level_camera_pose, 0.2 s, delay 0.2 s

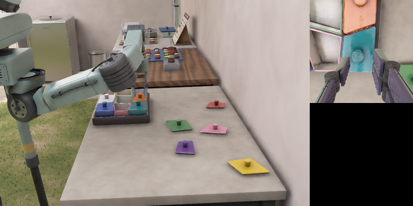R -81 468 1391, 0 100 0, 100 0 2, 36. Base. Camera 1409, -1 35 94, 100 4 0
R480617598500600500600500502036 B500500500

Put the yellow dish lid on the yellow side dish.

R480618598500600500600500502036 B571503500
